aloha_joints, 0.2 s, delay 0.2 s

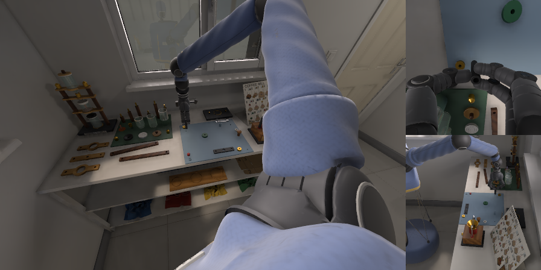R joints -48 138 26 101 -52 23 -9, 765 -457 89, 0 1 -100, -86 51 1, 2, tips 0 -14 158, 15 10 160, -15 11 160. Torso joints 586. Base. Camera 121 -61 629, 57 -48 -66, -65 -76 0
[-0.845, 2.406, 0.456, 1.766, -0.912, 0.402, -0.162, 0.01, 0.000, -0.014, 0.158, 0.015, 0.010, 0.160, -0.015, 0.011, 0.160, 0.586, 0.000, 0.000, 0.000]

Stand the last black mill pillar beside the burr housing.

[-0.676, 2.293, 0.369, 1.846, -0.993, 0.408, -0.255, 0.00, 0.000, -0.010, 0.156, 0.015, 0.006, 0.158, -0.015, 0.007, 0.158, 0.585, 0.000, 0.000, 0.000]
